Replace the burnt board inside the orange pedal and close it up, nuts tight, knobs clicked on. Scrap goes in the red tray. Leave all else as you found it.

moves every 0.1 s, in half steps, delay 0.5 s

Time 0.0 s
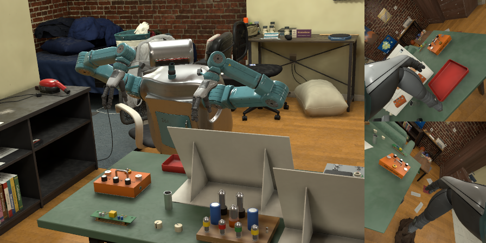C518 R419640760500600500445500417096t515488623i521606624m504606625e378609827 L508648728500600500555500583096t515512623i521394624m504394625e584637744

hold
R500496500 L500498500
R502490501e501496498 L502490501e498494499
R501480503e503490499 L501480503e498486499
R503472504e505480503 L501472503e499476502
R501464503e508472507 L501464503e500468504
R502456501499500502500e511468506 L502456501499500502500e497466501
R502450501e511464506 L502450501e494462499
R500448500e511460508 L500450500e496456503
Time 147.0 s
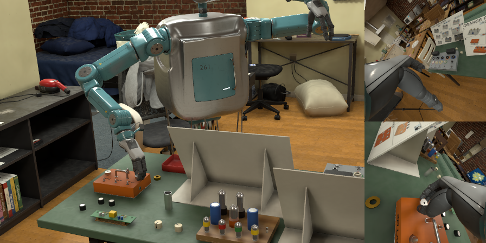C518 R445686672500600500556500417016t516532624i524562625m506564625e394604743 L626578740500600500459500591096t515512623i521394624m504394625e646574812

R496502498500418500500
R499502497500402500500
R499502497500396500500
R501502498500396500500
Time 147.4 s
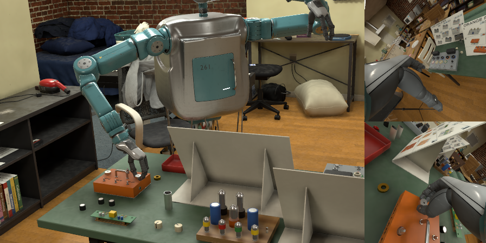C518 R445686672500600500579501439016t517532624i524562625m506564625e395599737 L626578740500600500459500591096t515512623i521394624m504394625e646574812

R501502498502396501500
R501502498501396503500
R504502497501396503500t497509498m500496499
R504500497502418501500
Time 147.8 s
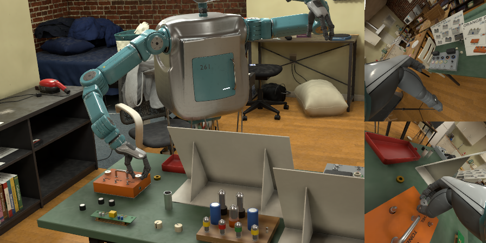C518 R445686672500600500600500506016t517532623i524562625m506564625e405615731 L626578740500600500459500591096t515512623i521394624m504394625e646574812

R503500499502458501500
hold
hold
hold
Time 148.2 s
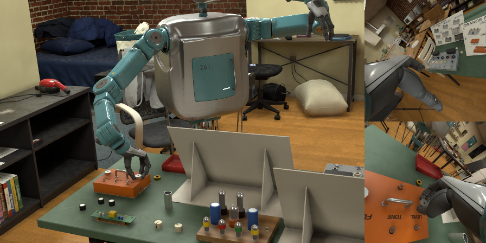C518 R444686672500600500568500573016t516531624i524562625m506563625e421618717 L626578740500600500459500591096t515512623i521394624m504394625e646574811

R504500500500502500500t499505499i500499500m500498499
Rt501500500i500501500m500499500
R504494500500506500500t500499500m500501500
R504486500500512500500t500499500i500502500m500502500
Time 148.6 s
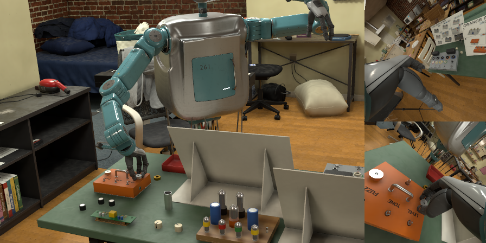C518 R444686672500600500554499584016t515531624i524561625m506564625e425617714 L626578740500600500459500591096t515512623i521394624m504394625e646574812

R503482499500524500500t499499500i500502500m500503500
R500482500500538500500t499498500i500503500m500504500
R499490502500564500500t499496500i500504500
R497498501500590500500i500504500m500502500e430490558
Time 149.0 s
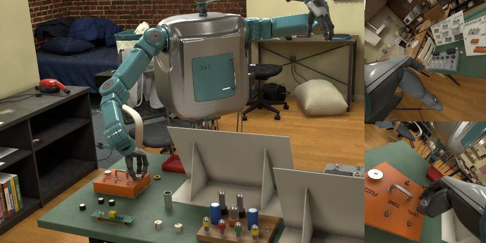C518 R444686672500600500555500583018t516530624i524562625m506564625e425617714 L626578740500600500459500591096t515512623i521394624m504394625e646574812

R497500501500602500500i500503500
R499498502500604500500i500502500
R502498501498604499500
R500500500498602499500
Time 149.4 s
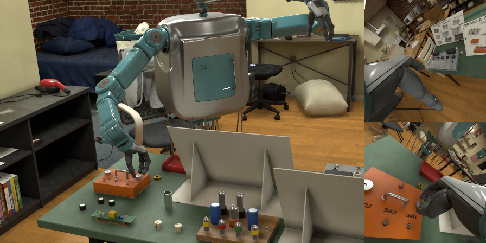C518 R445683672500600500578500563025t515527624i524566625m506568625e417617719 L626578740500600500459500591096t515512623i521394624m504394625e646574812

R500500500499584497500e458440532
R503500499499564497500
R501500498498554499500e484436491
R500502500498552499500
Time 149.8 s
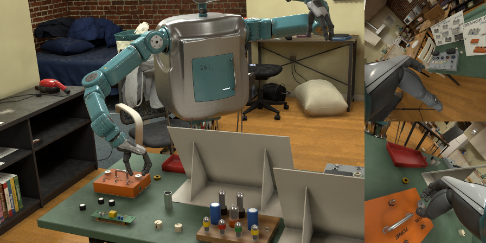C518 R445683672499600500600501491029t515525624i524569625m506569625e401611734 L626578740500600500459500591096t515512623i521394624m504394625e646574811

R501500503500546500500
R504500505501540498500e496482500
R506500501501538498500e494516519
R503500499500540500500e493544537
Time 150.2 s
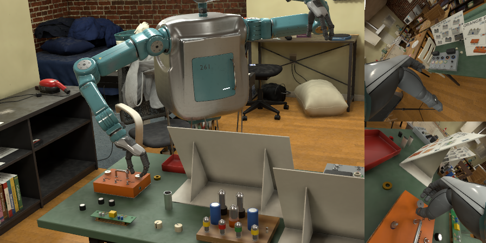C518 R445683672499600501581501442029t515525624i524569625m506569625e395597737 L626578740500600500459500591096t515512623i521394624m504394625e646574812

R497498496498542499500
R496500498500562500500
R498500499499586502500
R499500497499602502500
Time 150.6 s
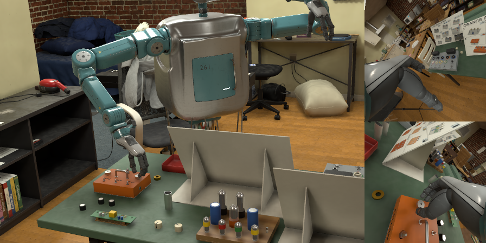C518 R445683672500600501560501420029t515525624i524569625m506569625e394593737 L626578740500600500459500591096t515512623i521394624m504394625e646574811

R501500498499604502500
R504506500499582502500
R504514500499556502500
R503518499500534500500
